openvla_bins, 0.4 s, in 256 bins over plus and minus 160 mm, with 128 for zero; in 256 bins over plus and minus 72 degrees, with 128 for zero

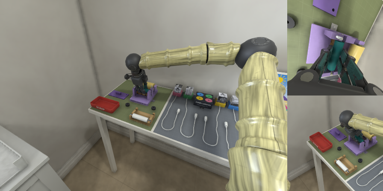R -6 -42 813, 18 54 82, 39 -81 44, 25. Base. Head -25 34. Camera 496, 0 -83 -56

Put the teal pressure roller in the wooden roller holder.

129 110 88 128 128 128 1 128 128 128 128 128
